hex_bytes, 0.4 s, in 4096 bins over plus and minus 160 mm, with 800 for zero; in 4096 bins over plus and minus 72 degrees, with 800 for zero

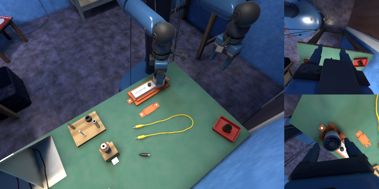R 64 577 448, 0 100 0, -3 0 -100, 80. L 323 531 475, 0 100 0, 56 0 -83, 59. Base. Camera 658, -2 86 51, 100 3 0

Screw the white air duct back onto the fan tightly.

80180552D8008008002538008008008008008005FC800800800
